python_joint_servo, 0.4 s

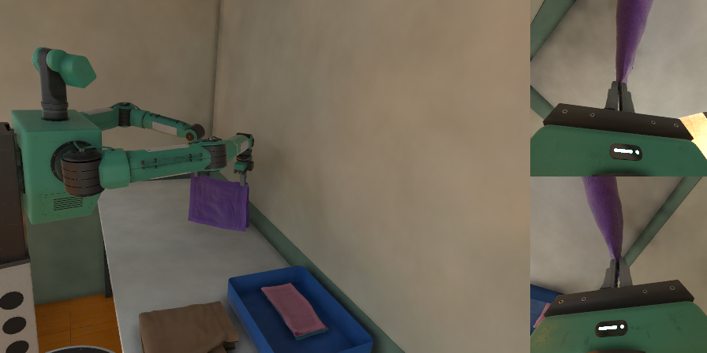R joints 93 4 -100 46 -82 74 -84, 803 -8 288, 16 11 -98, 81 56 20, 5. L joints 93 34 -96 92 80 -87 3, 668 180 287, 17 12 -98, -81 -55 -21, 4. Torso joints 744. Base. Camera -173 -1333 889, 61 73 -32, 79 -61 11
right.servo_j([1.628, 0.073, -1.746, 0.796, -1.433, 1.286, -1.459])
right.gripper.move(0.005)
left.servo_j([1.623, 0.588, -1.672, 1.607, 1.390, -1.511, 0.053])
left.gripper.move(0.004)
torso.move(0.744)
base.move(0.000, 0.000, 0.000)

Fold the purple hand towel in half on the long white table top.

right.servo_j([1.672, 0.175, -1.803, 0.965, -1.400, 1.312, -1.218])
right.gripper.move(0.000)
left.servo_j([1.623, 0.577, -1.676, 1.615, 1.329, -1.447, -0.097])
left.gripper.move(0.000)
torso.move(0.743)
